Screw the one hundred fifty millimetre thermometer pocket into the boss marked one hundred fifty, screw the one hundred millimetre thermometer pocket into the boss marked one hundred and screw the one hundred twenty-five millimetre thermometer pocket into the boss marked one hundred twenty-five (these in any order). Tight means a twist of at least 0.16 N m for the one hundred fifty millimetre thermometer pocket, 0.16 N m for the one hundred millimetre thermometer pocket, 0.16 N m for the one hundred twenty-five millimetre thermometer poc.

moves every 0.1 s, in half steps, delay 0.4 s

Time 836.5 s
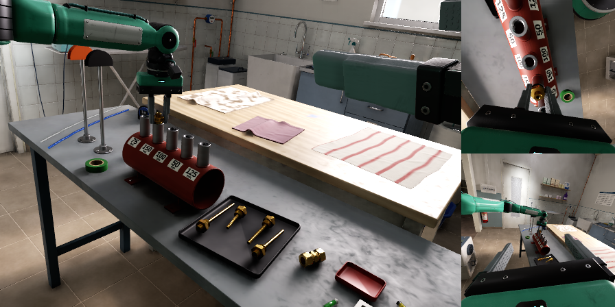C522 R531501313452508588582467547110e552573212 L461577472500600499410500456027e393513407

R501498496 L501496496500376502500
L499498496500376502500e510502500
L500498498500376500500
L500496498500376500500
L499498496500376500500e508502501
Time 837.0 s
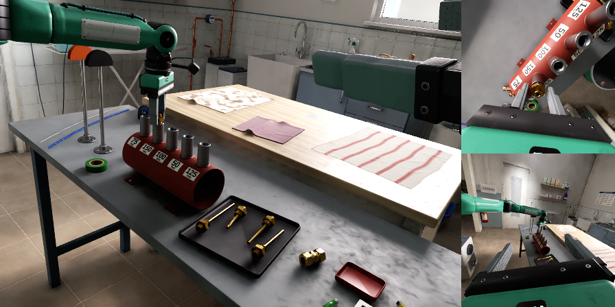C522 R531501313453508588582467547110e552573212 L460577472501600500492500400040e393513407

L499496496500378500500
L499496496500378500500
L499496496500378500500
L500496498500378500500e506496499
L500496498500376500500
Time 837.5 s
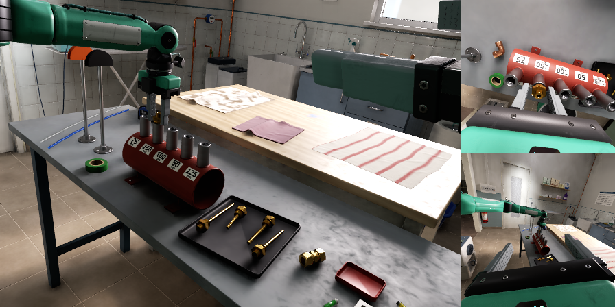C522 R531501313453508588582467547110e552573212 L460577472500600500587500450040e393514407

L500496498502376500500
L499498496500380500500
L499498496500390500500
L499498496500406500500e508502501
L499498496502446500500
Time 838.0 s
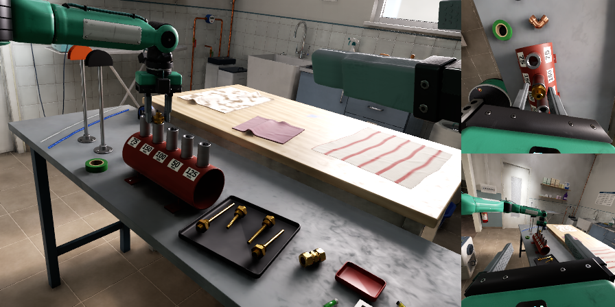C522 R531501313453508588582467547110e552573212 L460577472500600500583500556040e393513407

L499496496502480500500
L499496496500496500500
hold
hold
L500498498500536500460
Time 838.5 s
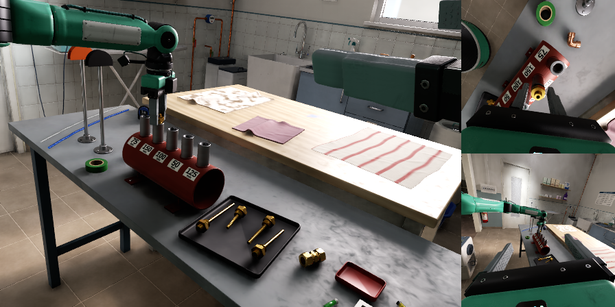C522 R531501313452508588582467547110e552573212 L460577472500600500521499598040e393514407

L500498498500574500500
L499498496500602500500e510500502
L499498496500616500500
L497498496500622500500
L497498494500624500500e509498503
